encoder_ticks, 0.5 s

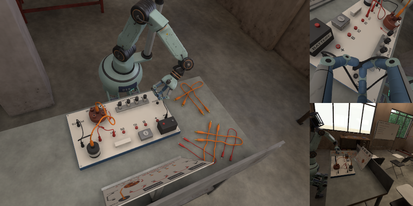R joints -34 8 116 -54 77 -124, 380 41 123, 20 -73 -65, -98 -16 -11, 6, tips 0 -14 132, 7 7 130, -7 8 131. Torso joints 128. Base. Camera 1019 -379 1047, -52 33 -79, 43 90 10
1660,2140,3362,1433,2930,635,6,0,-14,132,7,7,130,-7,8,131,128,0,0,2048

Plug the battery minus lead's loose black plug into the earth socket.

1616,2191,3426,1384,2918,577,0,0,-6,128,1,1,126,0,1,125,128,0,0,2048
